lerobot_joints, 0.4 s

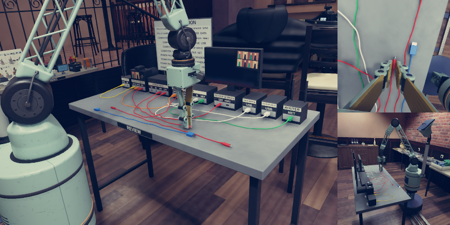R joints 24 28 132 0 20 64, 532 -220 29, 0 0 -100, -100 -3 0, 10. Torso joints 17. Base. Camera -251 -874 466, 67 65 -36, 67 -74 -8
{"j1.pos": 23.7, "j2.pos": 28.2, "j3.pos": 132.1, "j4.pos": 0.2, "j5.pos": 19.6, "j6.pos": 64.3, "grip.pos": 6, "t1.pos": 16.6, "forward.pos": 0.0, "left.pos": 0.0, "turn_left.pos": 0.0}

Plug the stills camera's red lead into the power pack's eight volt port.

{"j1.pos": 19.7, "j2.pos": 24.5, "j3.pos": 130.2, "j4.pos": 0.0, "j5.pos": 25.4, "j6.pos": 57.2, "grip.pos": 0, "t1.pos": 16.7, "forward.pos": 0.0, "left.pos": 0.0, "turn_left.pos": 0.0}
